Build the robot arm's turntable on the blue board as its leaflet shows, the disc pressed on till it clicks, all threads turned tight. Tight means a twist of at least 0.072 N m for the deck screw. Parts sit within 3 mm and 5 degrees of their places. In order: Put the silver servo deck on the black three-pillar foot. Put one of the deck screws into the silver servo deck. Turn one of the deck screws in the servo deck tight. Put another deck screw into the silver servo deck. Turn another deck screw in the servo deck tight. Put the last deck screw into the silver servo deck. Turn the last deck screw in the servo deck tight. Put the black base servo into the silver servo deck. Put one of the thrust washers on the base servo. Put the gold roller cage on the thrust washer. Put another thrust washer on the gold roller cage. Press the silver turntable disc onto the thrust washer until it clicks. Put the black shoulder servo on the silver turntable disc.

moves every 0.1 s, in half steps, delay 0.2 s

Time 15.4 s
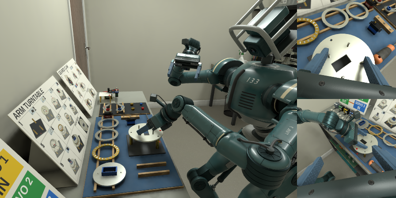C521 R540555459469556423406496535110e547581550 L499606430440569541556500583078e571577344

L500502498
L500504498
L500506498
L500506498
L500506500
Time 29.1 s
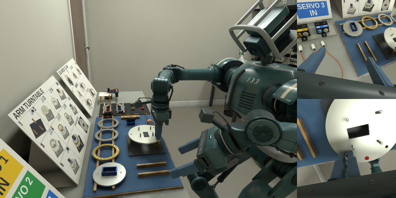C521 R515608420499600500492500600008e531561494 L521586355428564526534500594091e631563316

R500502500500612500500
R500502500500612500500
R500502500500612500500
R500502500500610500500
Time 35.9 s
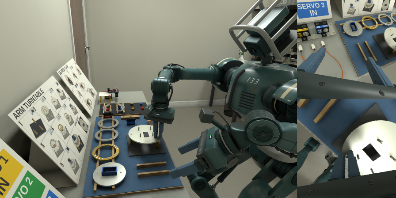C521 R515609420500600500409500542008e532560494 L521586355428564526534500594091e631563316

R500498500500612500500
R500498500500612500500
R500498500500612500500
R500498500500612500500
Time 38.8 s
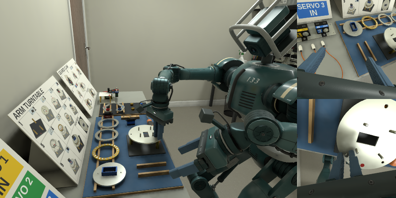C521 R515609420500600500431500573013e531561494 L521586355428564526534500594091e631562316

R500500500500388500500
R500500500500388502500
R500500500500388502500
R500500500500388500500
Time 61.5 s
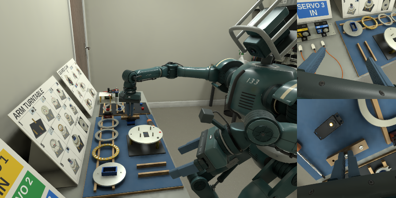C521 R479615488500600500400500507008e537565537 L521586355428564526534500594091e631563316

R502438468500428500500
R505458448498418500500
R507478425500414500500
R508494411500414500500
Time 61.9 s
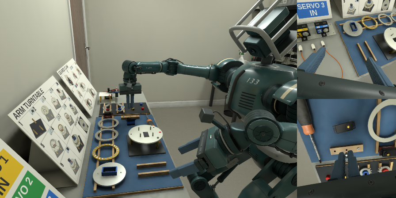C521 R480604483500600500407500465008e536560535 L521586355428564526534500594091e631563316

R510500404500412500500
R512502404500412500500
R512500406500414502500
R510500405498412501500
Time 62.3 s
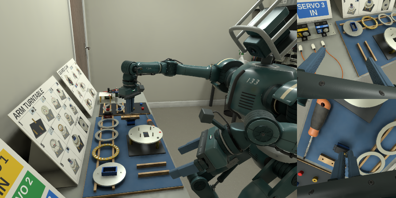C521 R482602464500600500448500415008e532559522 L521586355428564526534500594091e631563316

R510500404498412500500
R510500405500414500500
R509502409500416502500
R509504416500422502500
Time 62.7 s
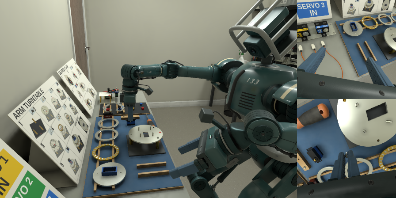C521 R485602443501600500511500401008e531558505 L521586355428564526534500594091e631563316

R508508436500440502500
R505508458500460500500
R501506480498480500500
hold
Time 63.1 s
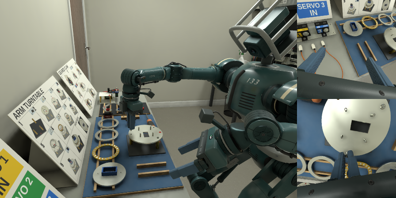C521 R487603427500600500558500418008e533558487 L521586355428564526534500594091e631563316

hold
hold
R500504500500498500500
R500508500500496500500
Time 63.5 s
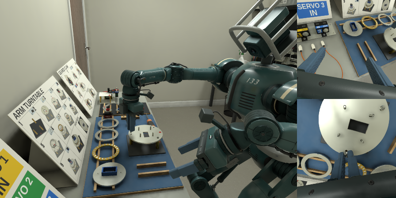C521 R487604425500600499562500422008e534558485 L521586355428564526534500594091e631563316

R500510502500496500500
R500510502500496500500
R502510500
R502510500
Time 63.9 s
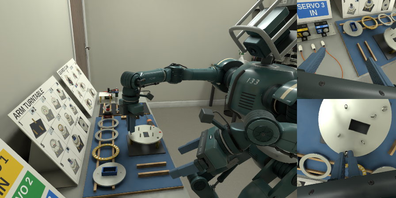C521 R487606426500600499564500423008e534559485 L521586355428564526534500594091e631563316

R500510500
R500508500
R500506500
R500504500500506500500
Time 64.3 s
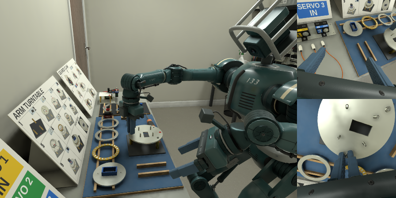C521 R487608426500600499565499424008e533560486 L521586355428564526534500594091e631563316

R500504500500546500500
R500504500500588500500
R500504500500608500500
R498504500500612500500
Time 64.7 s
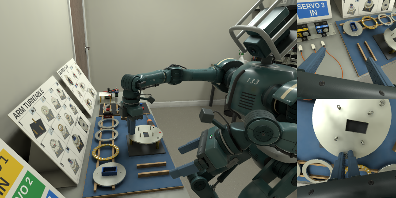C521 R487608426500600499537500407008e533560486 L521586355428564526534500594091e631563316

R498504500500612500500
R500504500500614500500
R500504500500612500500
R500504500500612500500
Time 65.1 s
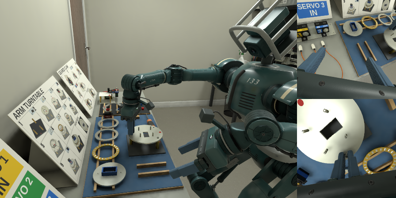C521 R487608426499600500465499406008e533560485 L521586355428564526534500594091e631563316

R500504502500614500500
R500504502500612500500
R500504502500614500500
R500504502500614500500
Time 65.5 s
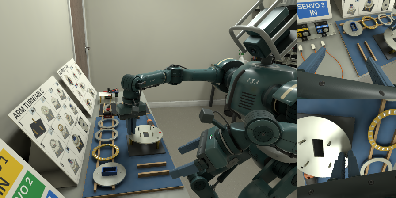C521 R487608425499600500407499463008e533560485 L521586355428564526534500594091e631563316

R500504502500612500500
R500504502500612500500
R501504502500614500500
R502504500500612498500
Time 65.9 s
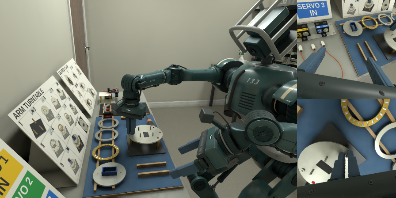C521 R487608425499600500410499544008e534560485 L521586355428564526534500594091e631563316

R502504500500612498500
R502504500500614500500
R502504500500614500500
R502504500499612498500
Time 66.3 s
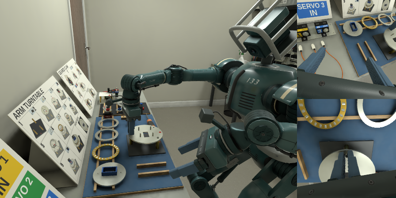C521 R487608426499600500473500596008e534560485 L521586355428564526534500594091e631563316

R502504500499612498500
R502504500500614498500
R502504500500614500500
R502504500500612500500
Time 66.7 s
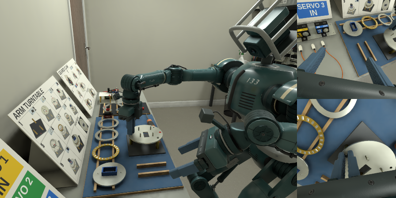C521 R487608426500600500553501585008e534560485 L521586355428564526534500594091e631563316

R500504498500612498500
R500504498500612498500
R500504498498614500500
R500504500498604500500
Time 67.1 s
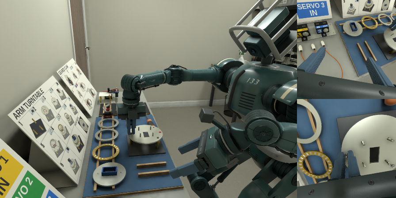C521 R487608426500600500600500507008e534560485 L521586355428564526534500594091e631563316

R500504500500566500500
R500504500500526500500
hold
hold
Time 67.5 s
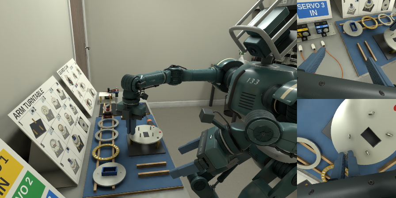C521 R487608426499600500591500458008e533561485 L521586355428564526534500594091e631563316

R500504498500500500510
R500504500500500500505
R500500500500492500500
R500498500500454500500
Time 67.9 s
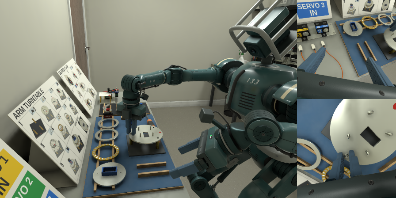C521 R487609426499600500591500458017e533561485 L521586355428564526534500594091e631563316

R500498498500412500500
R500500500500392500500
R500500500500390500500
R500500500500388500500
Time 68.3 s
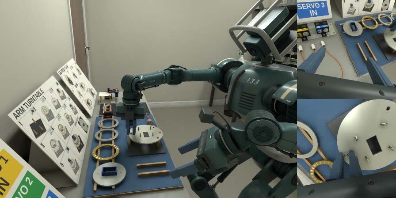C521 R487609426500600500600500501013e533561485 L521586355428564526534500594091e631563316

R500500500500388500500
R498500500500388500500
R498500500500388500500
R500500500500388502500
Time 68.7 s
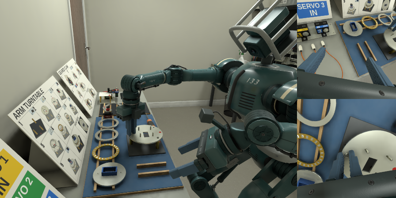C521 R487609426500600500559500581013e534560485 L521586355428564526534500594091e631563316

R500500502500390502500
R500500502500388500500
R500500498500388500500
R500500498500388500500
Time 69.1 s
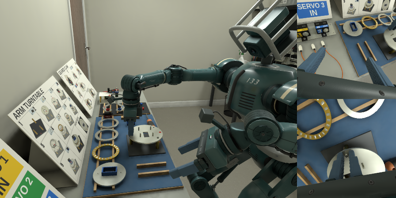C521 R487609426500600500479500598013e534560485 L521586355428564526534500594091e631563316

R500500500500390500500
R500500500500388500500
R500500500500386500500
R500500500500388500500
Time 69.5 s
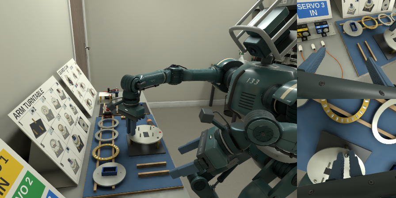C521 R487609426500600500413500550013e534560485 L521586355428564526534500594091e631563316

R500500500500390500500
R500500500500388500500
R500500500500388500500
R500500500500390500500
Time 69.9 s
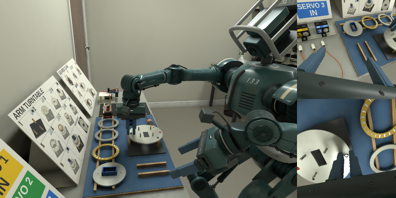C521 R487609426500600500402500479013e534560485 L521586355428564526534500594091e631563316

R500500500500388500500
R500500500500388500500
R500500500500390500500
R500500500500390500500
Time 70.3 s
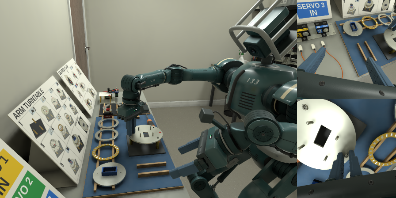C521 R487608426500600500450500413013e534559485 L521586355428564526534500594091e631563316

R500500500500388500500
R500500500500388500500
R500500502500396500500
R500500502500436500500
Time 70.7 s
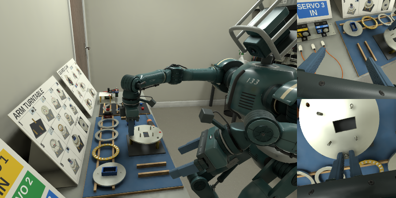C521 R487608425500600500531500405013e534559485 L521586355428564526534500594091e631563316

R500500500500478500500
hold
R500500498500500500487
hold
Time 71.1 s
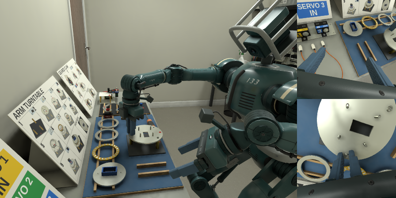C521 R487608426500600500565500424013e533559485 L521586355428564526534500594091e631563316

hold
hold
R500502500500508500500
R500502500500546500500
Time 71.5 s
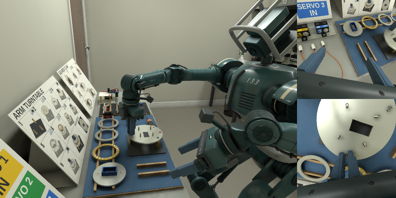C521 R487608426500600500565500424008e534559485 L521586355428564526534500594091e631563316

R500500500500588500500
R500500500500608500500
R500500500500612500500
R500500500500610500500
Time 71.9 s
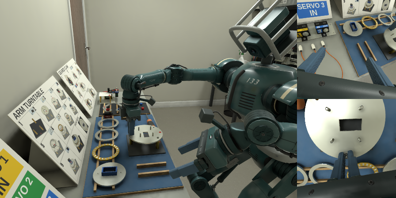C521 R487608426500600500526500403008e534559485 L521586355428564526534500594091e631563316

R500500500500612500500
R500500500500612500500
R500500500500612500500
R500500500500612500500
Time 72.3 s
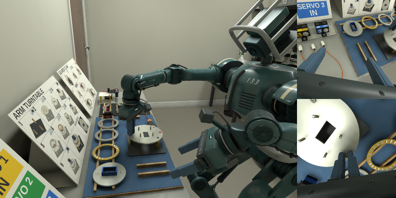C521 R487609426499600500438500422008e534559485 L521586355428564526534500594091e631563316

R500500500500612500500
R500500500500612500500
R500500500500610500500e500508500
R500500500500612500500
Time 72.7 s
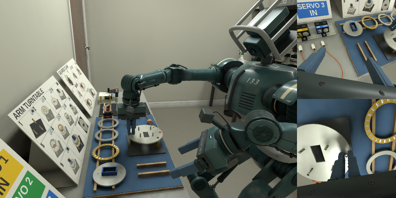C521 R487609426499600500400499494008e534559485 L521586355428564526534500594091e631563316

R500500500500612500500
R500500500500612500500
R500500500500612500500
R500500500500612500500
